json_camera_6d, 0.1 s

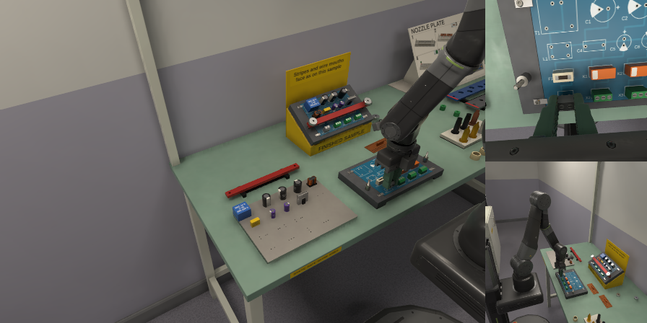R 423 60 935, 8 79 61, 88 -34 33, 19. Base. Camera 693, -8 -79 -61
{"arm": {"position": [0.423, 0.060, 0.935], "rotation": [-0.466, -0.512, 0.721, 0.881, -0.343, 0.326], "gripper": 0.019}, "base": [0.000, 0.000, 0.000]}

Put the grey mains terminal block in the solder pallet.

{"arm": {"position": [0.423, 0.063, 0.937], "rotation": [-0.466, -0.512, 0.721, 0.881, -0.344, 0.325], "gripper": 0.000}, "base": [0.000, 0.000, 0.000]}
